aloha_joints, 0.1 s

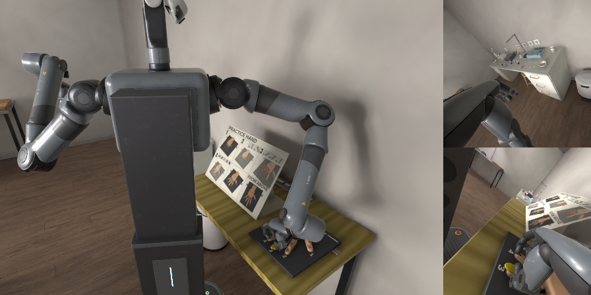R joints -13 79 -116 105 82 77 -38, -72 -364 25, 14 6 -99, 93 33 15, 7, tips 17 31 104, 26 66 109, 6 44 75, -13 40 67. L joints -6 42 46 140 63 -110 9, 374 453 439, 0 0 -100, -100 0 0, 96, tips 17 13 122, 29 -106 123, 6 -107 125, -18 -107 121. Torso joints 807. Base. Camera -716 -105 716, 91 -9 -42, -10 -99 0
[-0.099, 0.737, 0.800, 2.438, 1.103, -1.918, 0.165, 1.00, 0.017, 0.013, 0.122, 0.029, -0.106, 0.123, 0.006, -0.107, 0.125, -0.018, -0.107, 0.121, -0.232, 1.381, -2.020, 1.827, 1.428, 1.345, -0.666, 0.08, 0.017, 0.031, 0.104, 0.026, 0.066, 0.109, 0.006, 0.044, 0.075, -0.013, 0.040, 0.067, 0.807, 0.000, 0.000, 0.000]

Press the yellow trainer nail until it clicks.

[-0.094, 0.742, 0.802, 2.446, 1.109, -1.927, 0.176, 1.00, 0.017, 0.013, 0.122, 0.029, -0.106, 0.123, 0.006, -0.107, 0.125, -0.018, -0.107, 0.121, -0.235, 1.341, -2.008, 1.778, 1.427, 1.359, -0.650, 0.23, 0.018, 0.016, 0.114, 0.026, 0.067, 0.109, 0.006, 0.044, 0.075, -0.013, 0.040, 0.066, 0.806, 0.000, 0.000, 0.000]
